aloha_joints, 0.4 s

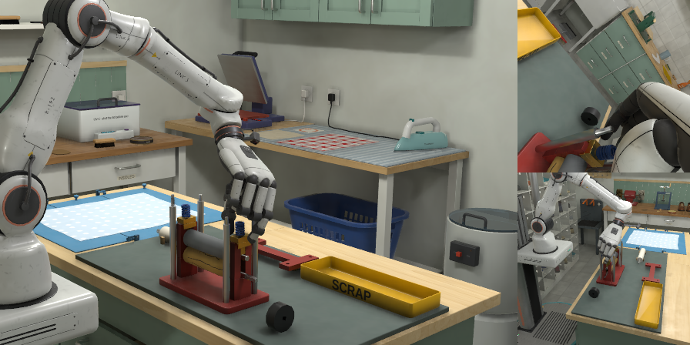R joints -2 21 101 -65 94 73, 537 -108 179, -29 0 -96, 0 -100 -1, 30, tips 21 31 176, 21 103 178, 9 62 105, -14 57 94, -30 55 85. Torso joints 578. Base. Camera -561 -1324 660, 67 71 -21, 73 -68 1
[-0.044, 0.366, 1.771, -1.136, 1.645, 1.268, 0.22, 0.021, 0.031, 0.176, 0.021, 0.103, 0.178, 0.009, 0.062, 0.105, -0.014, 0.057, 0.094, -0.030, 0.055, 0.085, 0.578, 0.000, 0.000, 0.000]

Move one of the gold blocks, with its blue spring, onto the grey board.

[-0.043, 0.374, 1.779, -1.130, 1.624, 1.289, 0.07, 0.022, 0.042, 0.175, 0.023, 0.091, 0.176, 0.009, 0.062, 0.103, -0.015, 0.057, 0.092, -0.030, 0.055, 0.083, 0.578, 0.000, 0.000, 0.000]
